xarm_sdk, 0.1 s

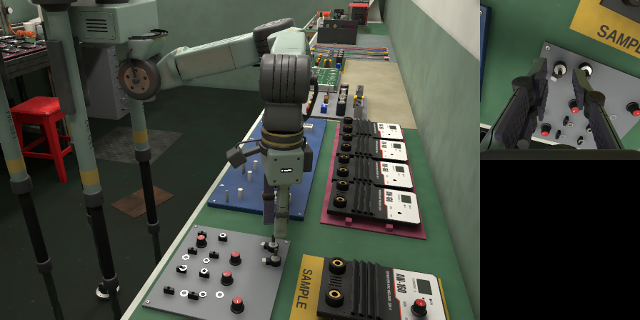R 649 -372 867, 0 0 -100, 36 -93 0, 28. Base. Camera 735 -927 1264, -24 86 -45, 96 26 0
arm.set_servo_cartesian([649.3, -371.9, 867.3, -179.8, -0.1, 20.8])
arm.set_gripper_position(198)
base.move(0.0, 0.0, 0.0)

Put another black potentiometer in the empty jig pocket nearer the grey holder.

arm.set_servo_cartesian([649.3, -371.9, 864.3, -179.8, -0.1, 21.3])
base.move(-0.2, 0.1, 0.0)
